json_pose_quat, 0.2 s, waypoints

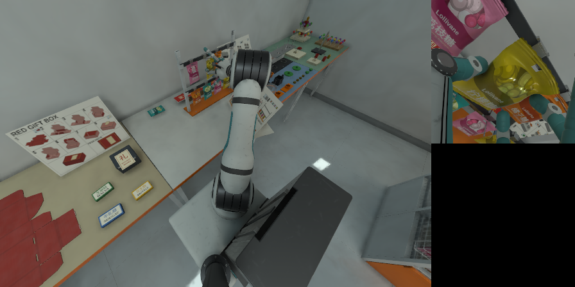R 674 -466 331, 97 1 -24, 1 -100 0, 67, tips 0 -41 146, 110 -36 132, 24 34 147, -25 34 146, -109 -36 133. Base. Camera -5 135 799, 42 -39 -82, -68 -73 0
{"arm": {"position": [0.674, -0.466, 0.331], "rotation": [0.003, -0.788, -0.003, -0.616], "gripper": 0.067, "thumb": [0.000, -0.041, 0.146], "index": [0.110, -0.036, 0.132], "middle": [0.024, 0.034, 0.147], "ring": [-0.025, 0.034, 0.146], "little": [-0.109, -0.036, 0.133]}, "base": [0.000, 0.000, 0.000]}

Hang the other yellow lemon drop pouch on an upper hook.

{"arm": {"position": [0.679, -0.469, 0.332], "rotation": [0.003, -0.788, -0.002, -0.616], "thumb": [0.000, -0.040, 0.146], "middle": [0.024, 0.033, 0.147], "ring": [-0.024, 0.034, 0.146], "little": [-0.111, -0.036, 0.131]}}
